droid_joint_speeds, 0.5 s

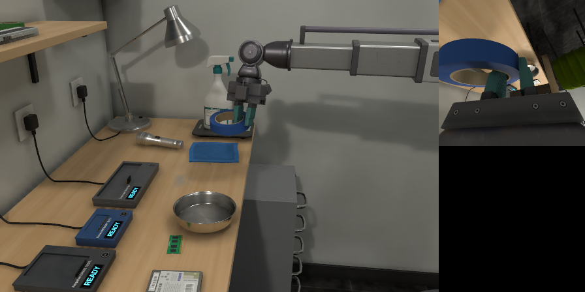R joints 20 132 136 16 -86 102, 706 -188 175, 16 24 -96, -84 54 0, 22. Torso joints 630. Base. Camera 895 901 553, -10 -92 -38, -99 11 0

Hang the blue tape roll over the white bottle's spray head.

[0.08, 0.003, 0.003, -0.42, -0.10, -0.63, 0.82, -0.001, 0.000, 0.000, 0.000]
